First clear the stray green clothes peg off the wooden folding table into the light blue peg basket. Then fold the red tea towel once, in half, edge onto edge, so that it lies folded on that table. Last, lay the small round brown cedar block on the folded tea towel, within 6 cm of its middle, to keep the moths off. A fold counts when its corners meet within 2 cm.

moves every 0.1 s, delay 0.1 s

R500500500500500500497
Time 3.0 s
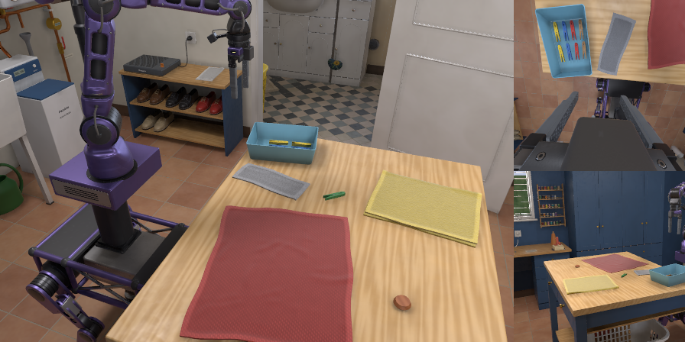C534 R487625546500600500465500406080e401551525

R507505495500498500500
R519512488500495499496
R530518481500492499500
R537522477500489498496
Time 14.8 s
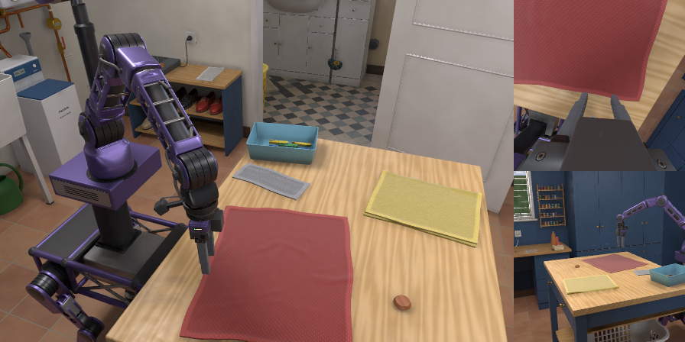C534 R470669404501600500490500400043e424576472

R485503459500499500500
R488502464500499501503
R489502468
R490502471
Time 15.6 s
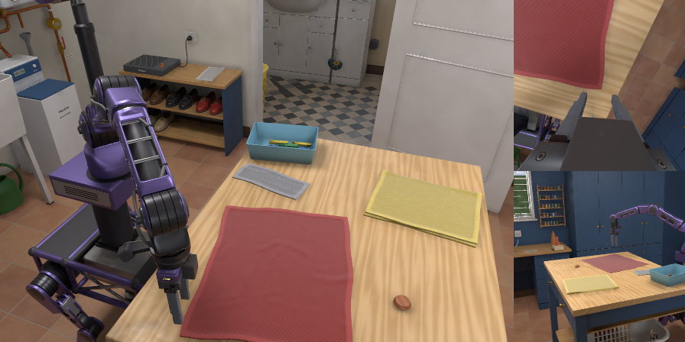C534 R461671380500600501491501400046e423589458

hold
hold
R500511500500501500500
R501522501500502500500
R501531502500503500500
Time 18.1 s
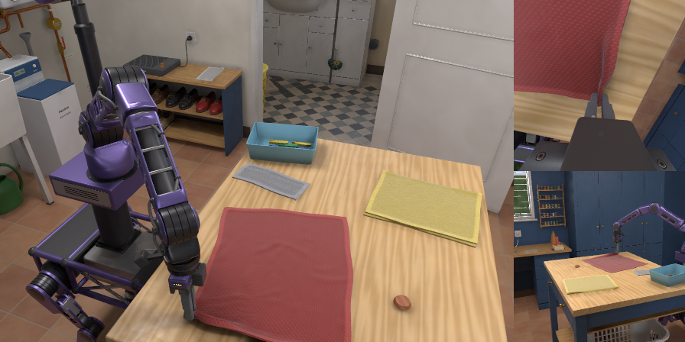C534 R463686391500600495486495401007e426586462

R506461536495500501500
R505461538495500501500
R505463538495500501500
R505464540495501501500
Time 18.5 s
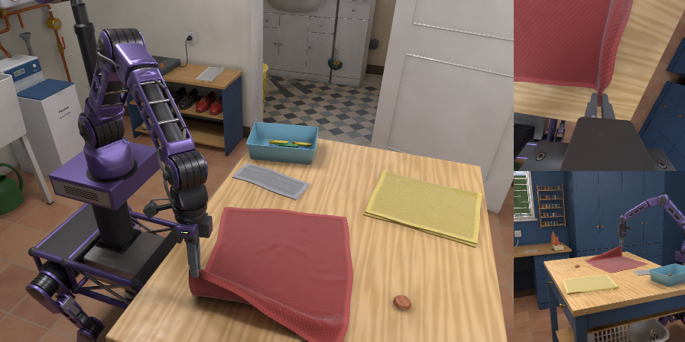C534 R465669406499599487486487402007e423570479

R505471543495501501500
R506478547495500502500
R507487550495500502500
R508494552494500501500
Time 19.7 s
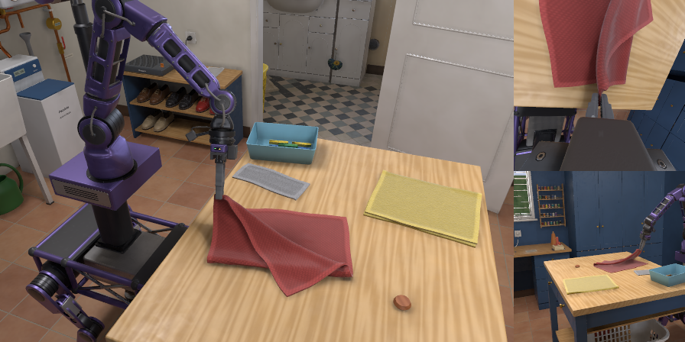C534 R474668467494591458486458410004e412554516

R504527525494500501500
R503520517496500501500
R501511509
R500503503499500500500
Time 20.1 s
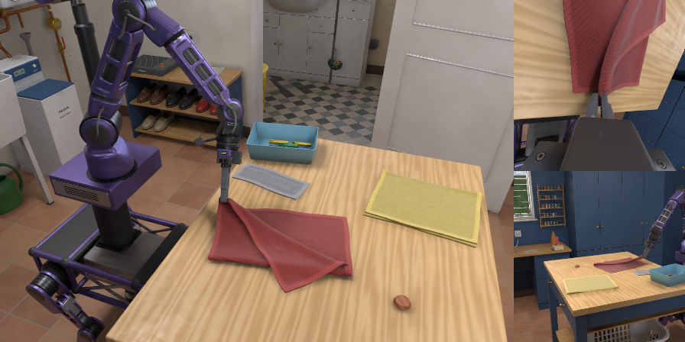C534 R476678477492587451487450414004e422558523

hold
hold
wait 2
R499511500
R499521500
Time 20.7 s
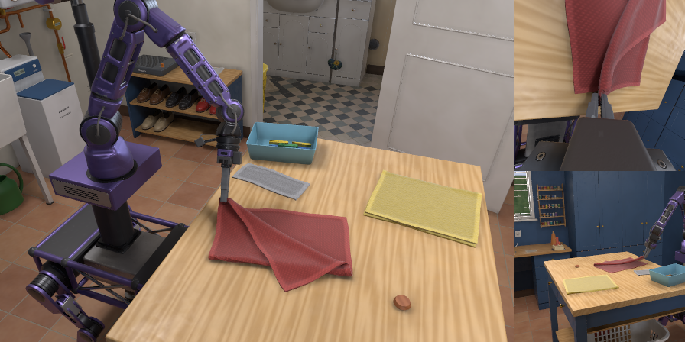C534 R475678477492587451487450414004e422558524

R499523500
R498518500500500500528
R498508498
R499499496
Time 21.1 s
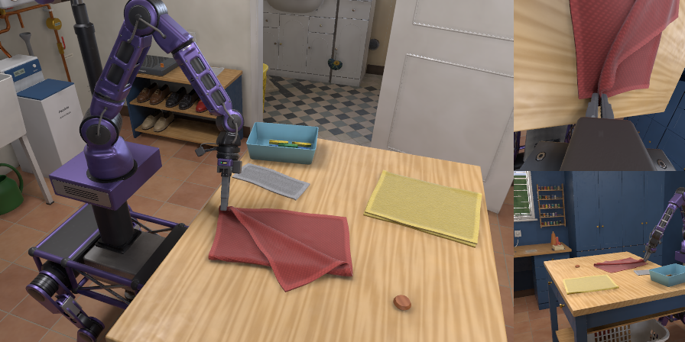C534 R475687477492587451487450414008e429561525

R500496497
R500498499
hold
hold
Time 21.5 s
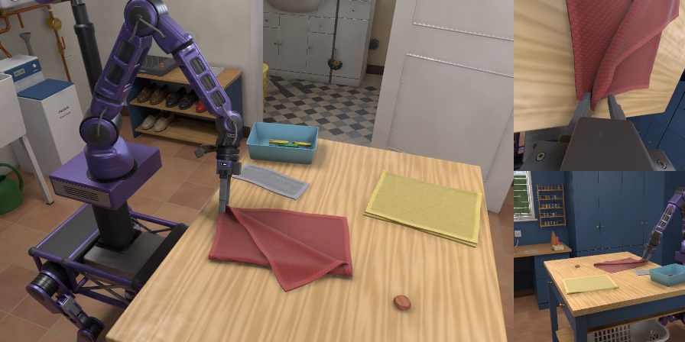C534 R475686476492587451487450414032e428561524

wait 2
R501486505
R502472509
R506462507501503498500
R511462498502506497503
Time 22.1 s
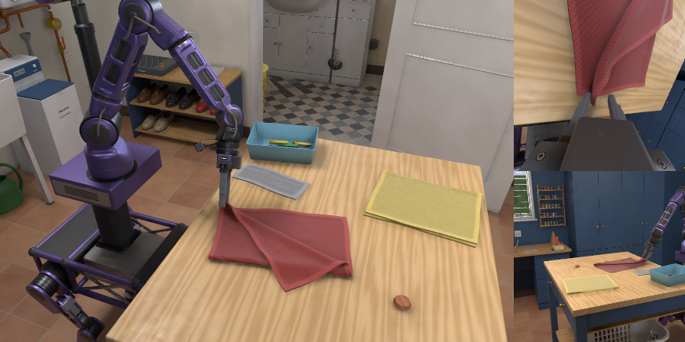C534 R475680478492587451487450414032e424559524

R517474482503511494500
R521490468504514493500
R523500460505515492500
R523501459505515491503
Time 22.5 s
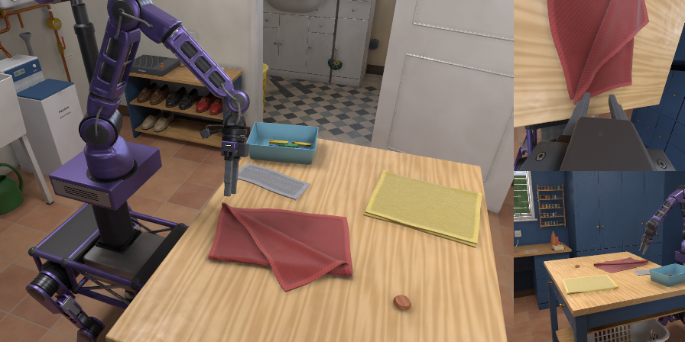C534 R482669472492589456470456415035e421557521

R523501459505516491500
R523501460505516491500
R523501460504515491500
R524501460504515491503
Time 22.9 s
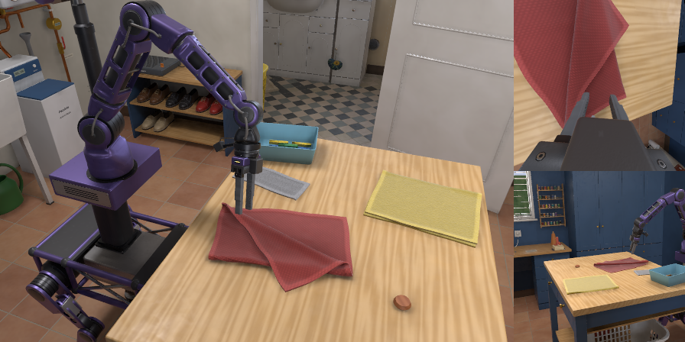C534 R492670454494593464446467422038e430563512

R524501459505515491500
R523501459505515491500
R523500460504515491500
R524500460504515491504
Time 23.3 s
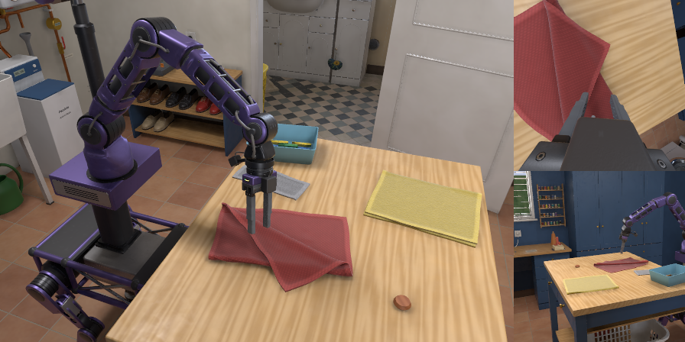C534 R502670436499596472426480435041e438570501

R524500460504515491500
R522501462504514491500
R518501469504512493500
R514500477503509495500
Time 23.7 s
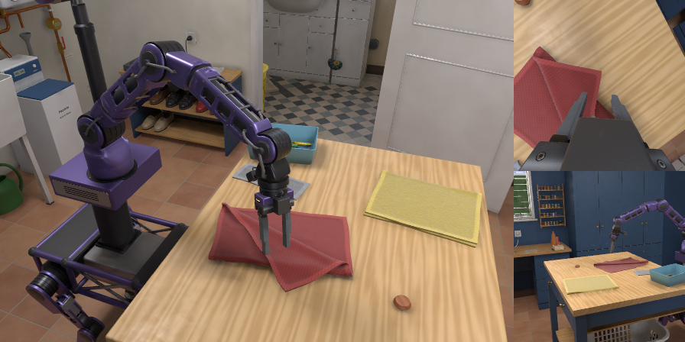C534 R512671420506597477412494453045e444581489

R508500488501505497500
R503500496
hold
hold
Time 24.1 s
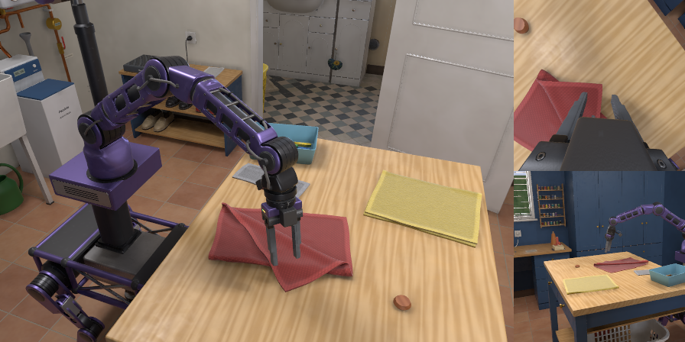C534 R515671413508597479408500461045e446587483

R500510499
R501521497500499500500
R502531496
R502532496500499500500
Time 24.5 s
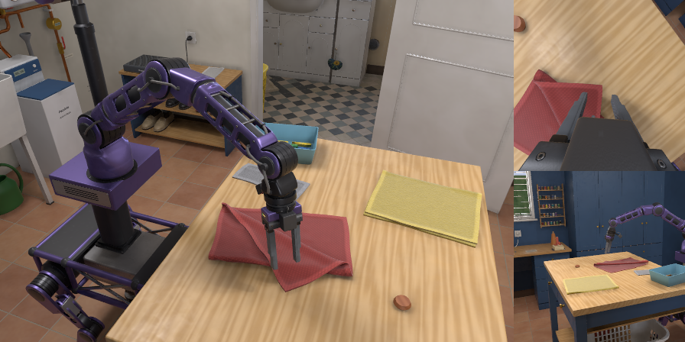C534 R516677412509597479408500460045e448590482

R502530497
R501525497500499499500
R500519499
R501514500500500500488
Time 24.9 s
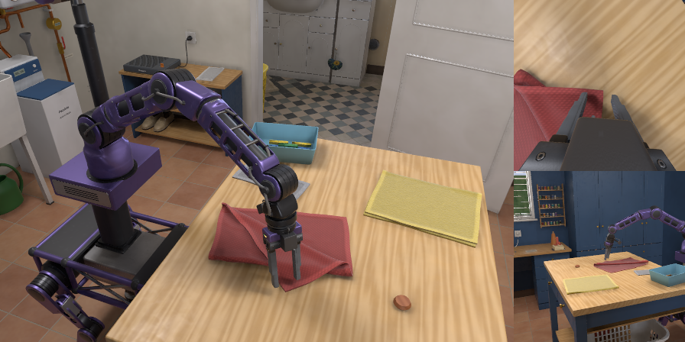C534 R516688411509597480409500459045e449594480

R503508502
R504503502500500500479
R503502502
R504502502500500500490
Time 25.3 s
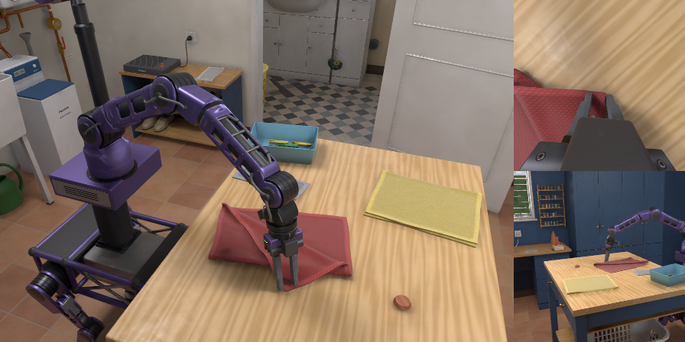C534 R517691411510597480409500459022e450596479

R505502503
R505502502500500501494
R506502503500500501494
R505502503
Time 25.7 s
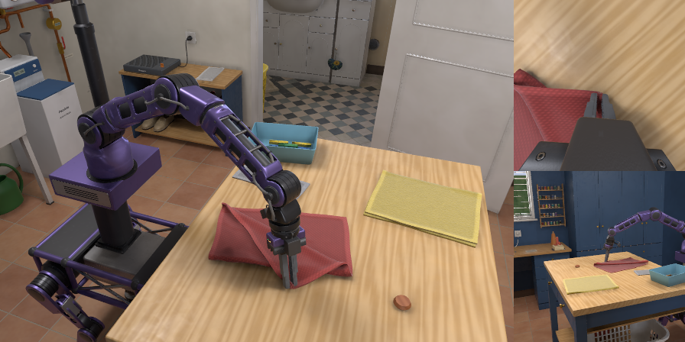C534 R519691412509597479409500459008e451597480

hold
hold
hold
R504489506499495502500
R508474511498491504500
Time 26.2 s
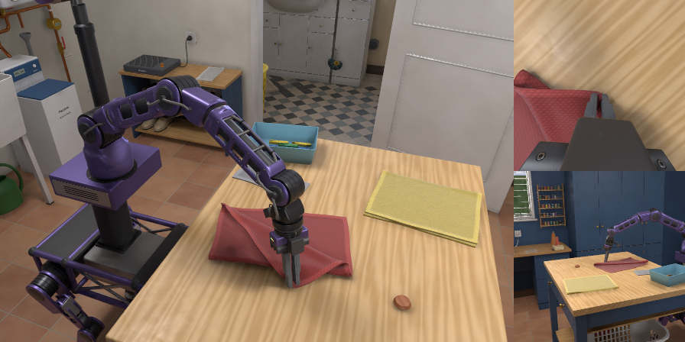C534 R520691413509597479409499458008e452597481

R513462518497488505500
R516458523496487506500
R521461529496486506500
R525467534495485506500
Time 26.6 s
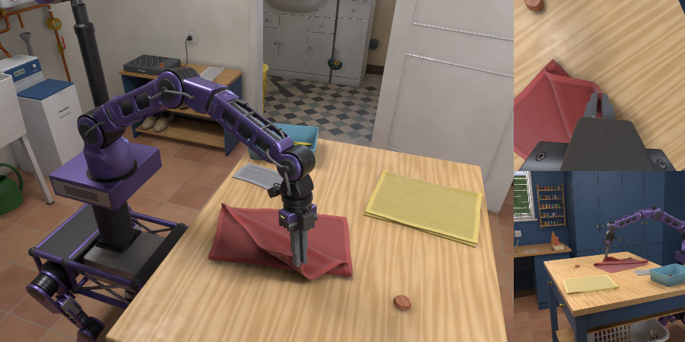C534 R527675422505597476419490443008e453593488

R527477537494484507500
R529484541494484507500
R530494541494484506500
R529499540493484505500
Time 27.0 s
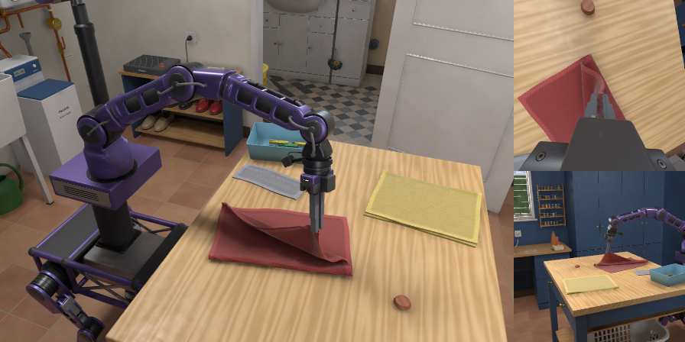C534 R537666436503595470433479428007e457595495

R528505537493484505500
R527510535493484505500
R524515532492483504500
R521517530492483503500
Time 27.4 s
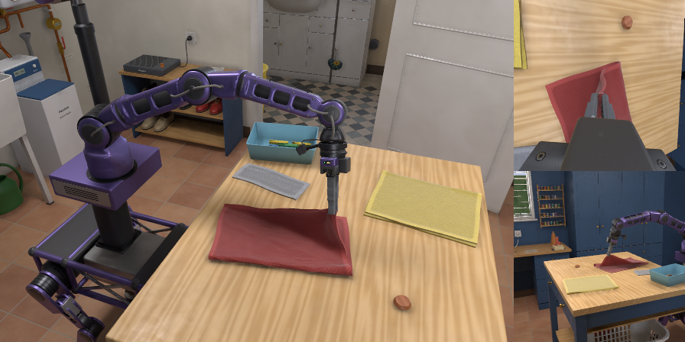C534 R549668452504592461454467418006e463602504

R518521525492484502500
R516524521492484502500
R513521516493486502500
R510517512494489501500
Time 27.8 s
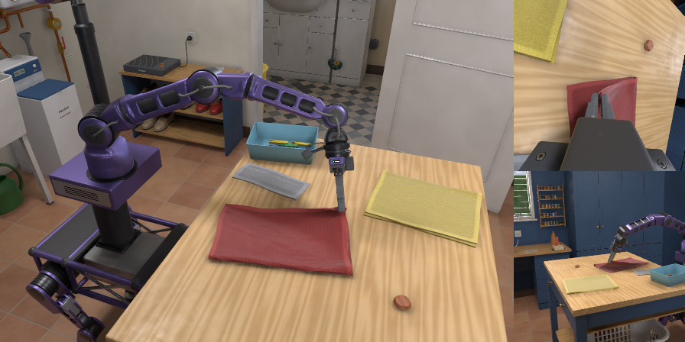C534 R557676463511587452477455414005e466605514

R505510507
R501502503499498500500
hold
hold
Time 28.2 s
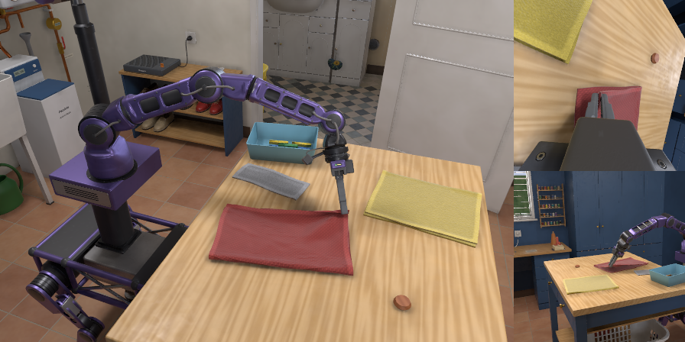C534 R560681467515584448486450415005e467606517

hold
R501508500
R502515501
R502517501
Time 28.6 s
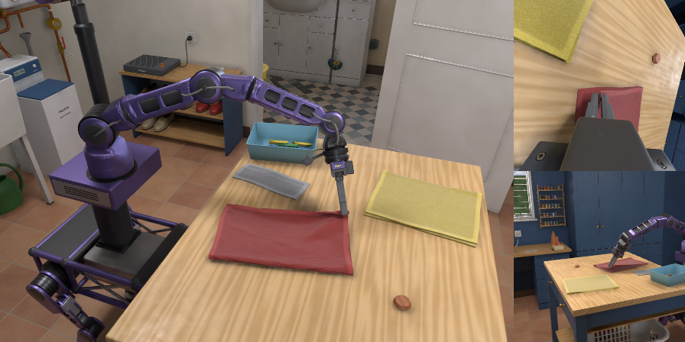C534 R560683467515584448487450414005e467606517

R502512501500500500527
R501504499
R500497497
R499496497
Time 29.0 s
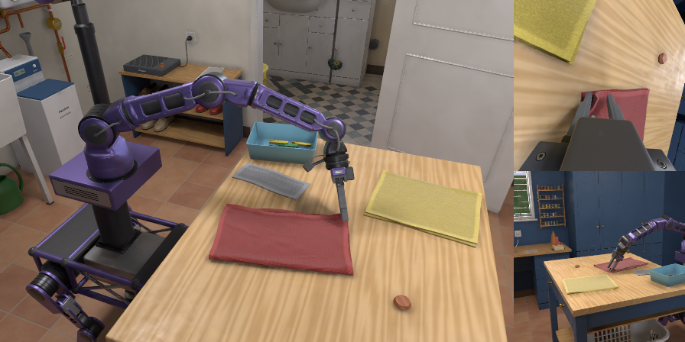C534 R561687467515584448486450414032e468610517

hold
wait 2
R498486505
R497472509500500500503
R499462506501500497500
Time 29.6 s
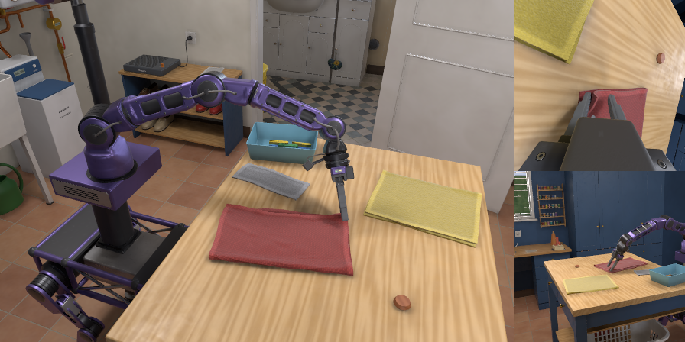C534 R560684467515584448486450414032e467608517

R502463495502501493508
R507475476503501488500
R513491460504501484514
R516501451504501482500
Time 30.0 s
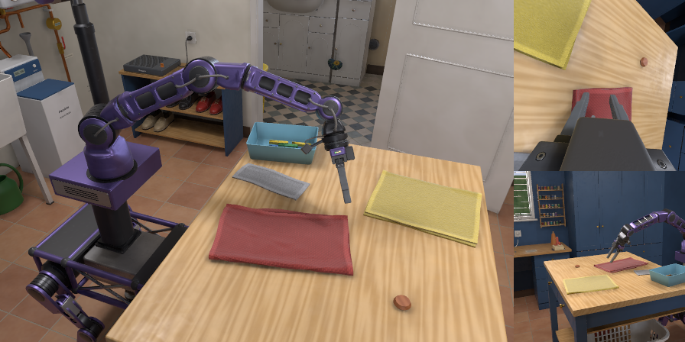C534 R561670464523584450481454413040e463598516

R516502451504501482506
R516502451504501482500
R516502450505501482506
R516501451505501482500
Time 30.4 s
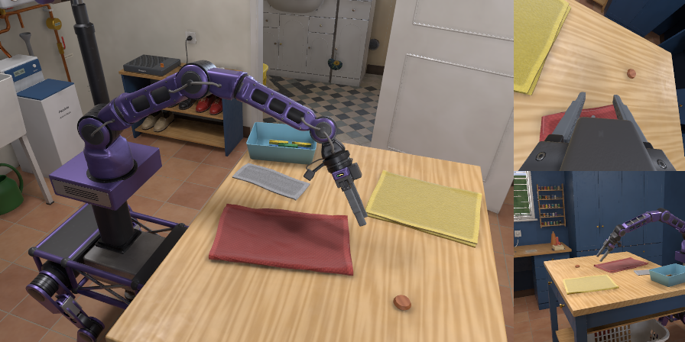C534 R568671443543578455469466411052e461598503

R516500450504501481506
R515501451504501481500
R515500452504501482505
R515500452504501483500
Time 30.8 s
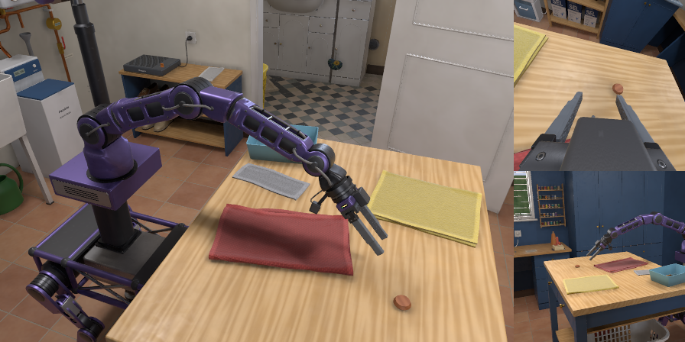C534 R575671420564565459459484410069e459608483

R514500456504501484503
R511500463503501486500
R507500473502501489500
R504500486
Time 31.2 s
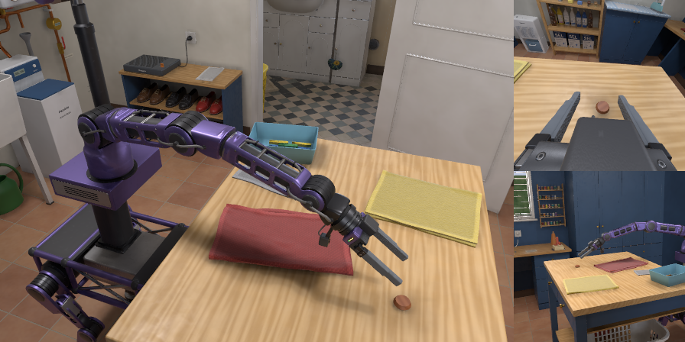C534 R580671404575554461456497410072e457622472

hold
R501500501
hold
R500500500
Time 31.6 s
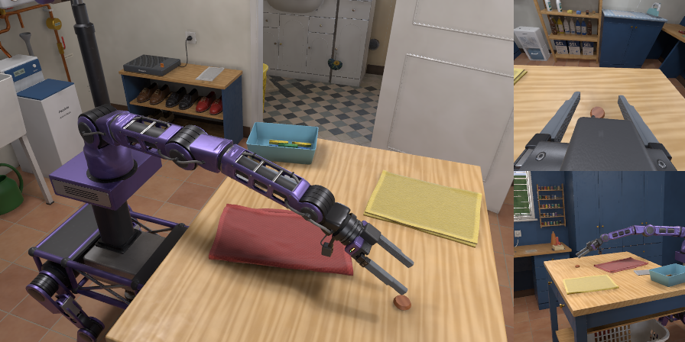C534 R581671400577550461455500411072e457629470

R500504500e500505499
R500513500e500514499
R500522500e500521500
R500525500e500524500
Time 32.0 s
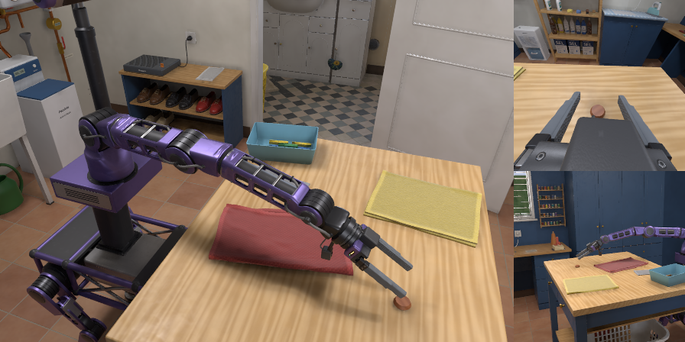C534 R581675400577550461455500411072e457631470

R500526500e500524500
R500525500e500523500
R500518500e500520500
R500509500e500513500
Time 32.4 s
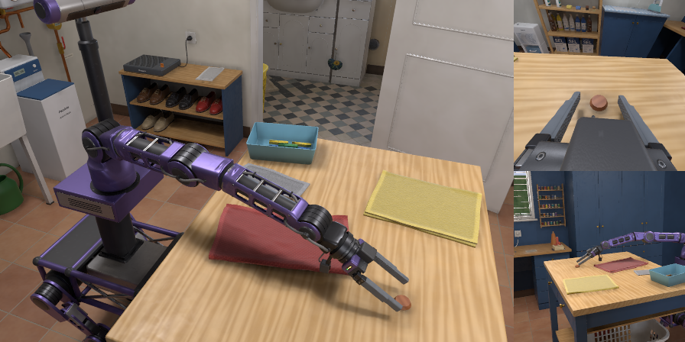C534 R581686400577550461455500411072e457642470

hold
hold
hold
hold
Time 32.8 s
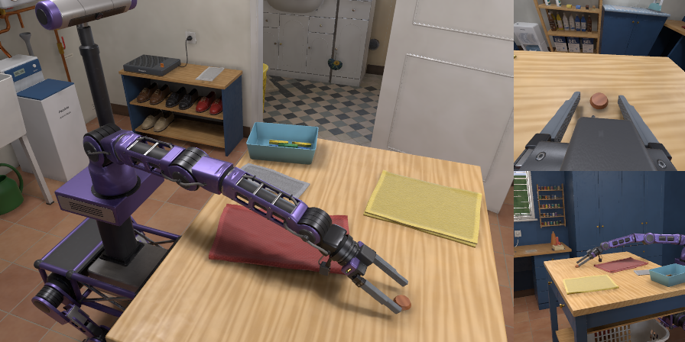C534 R581687400577550461455500411072e457645470

R501504500500500500494
R502506500500500500490
R502508500
R502506500
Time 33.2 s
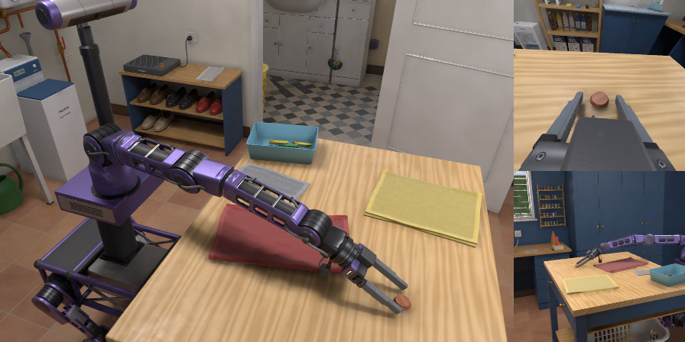C534 R581689400577550461455500411062e457647470

hold
hold
hold
R500501500500500500460
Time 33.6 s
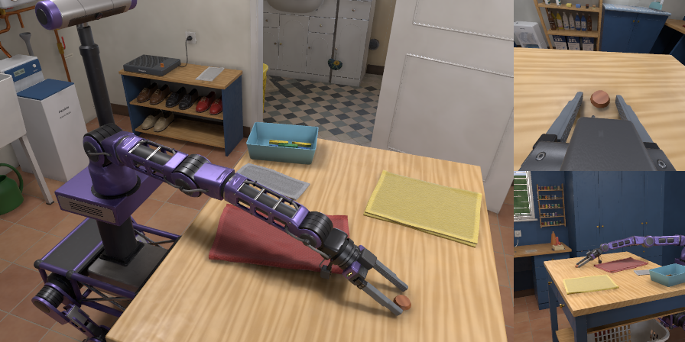C534 R582690400577550461455500411062e458651471

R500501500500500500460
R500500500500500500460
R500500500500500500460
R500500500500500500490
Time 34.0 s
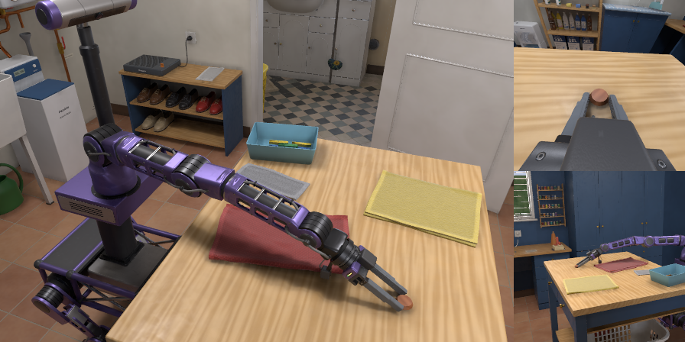C534 R582690400577550461455500411037e458651471

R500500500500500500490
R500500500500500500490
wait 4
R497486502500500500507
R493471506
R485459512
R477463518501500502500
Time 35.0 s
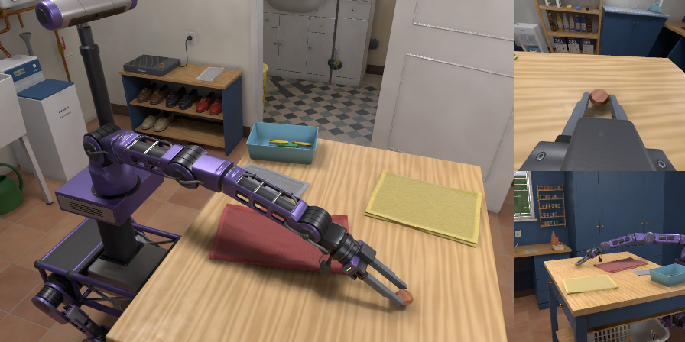C534 R581684401578550461455500411037e456640470

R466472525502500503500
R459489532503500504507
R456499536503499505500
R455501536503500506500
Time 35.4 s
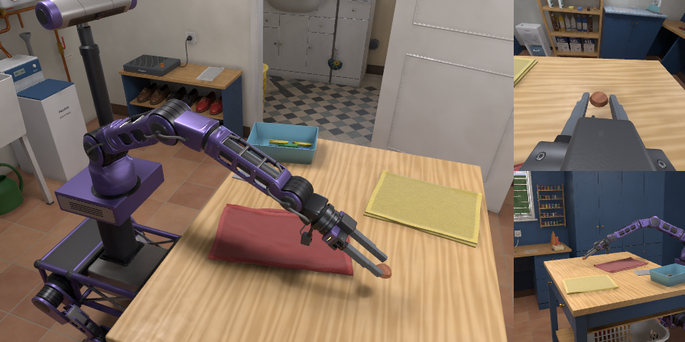C534 R568672411576552462455500411038e446609475

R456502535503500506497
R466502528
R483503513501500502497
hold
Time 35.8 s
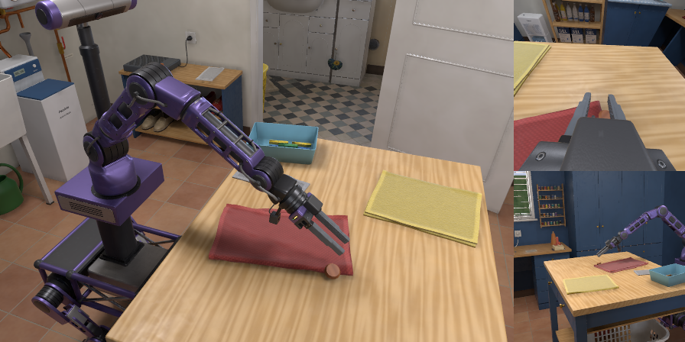C534 R550671425573558464455500411032e435591483

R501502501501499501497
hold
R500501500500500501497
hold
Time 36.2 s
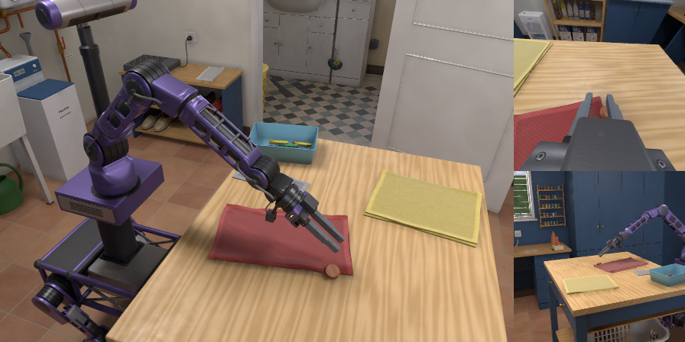C534 R549672426573559465456500410026e434591483

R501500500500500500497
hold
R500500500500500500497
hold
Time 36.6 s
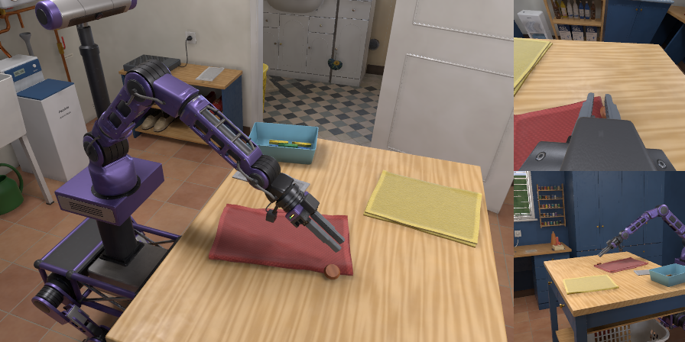C534 R549672426572559464456500410020e434591484

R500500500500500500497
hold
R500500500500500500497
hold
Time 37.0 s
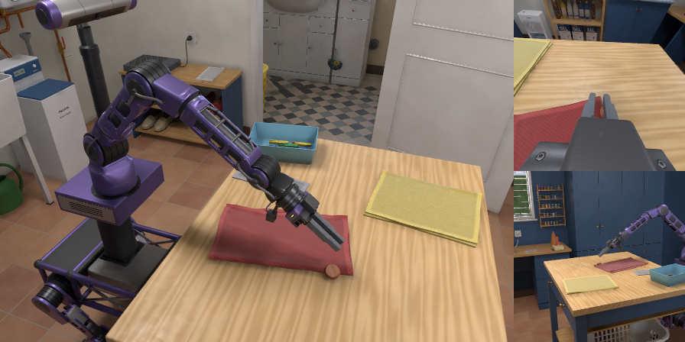C534 R549672426572559464456500410014e434591484

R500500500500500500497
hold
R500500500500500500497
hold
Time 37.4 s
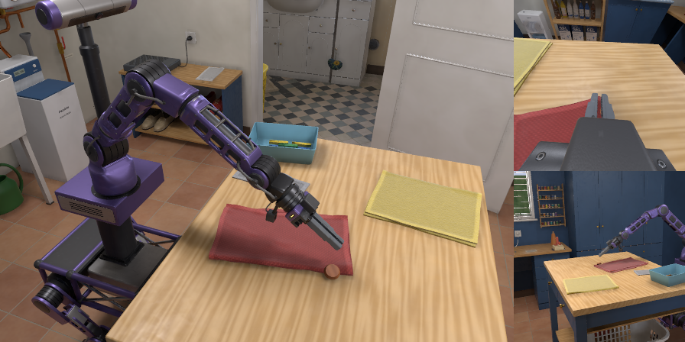C534 R549672426572559464456500410006e434591484

R500500500500500500522
R499501498502504501500
R498502496505511502526
R497502497507515502500
